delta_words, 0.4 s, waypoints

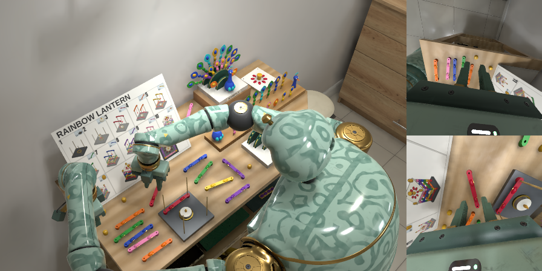R -163 1099 731, 0 100 -1, 97 0 -25, 33. L -316 1034 571, 0 100 0, -62 0 79, 22. Base. Camera 1166, 0 76 65, 100 0 0

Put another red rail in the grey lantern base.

R down 51 tipaway 0 close 7 L down 1 B500500500
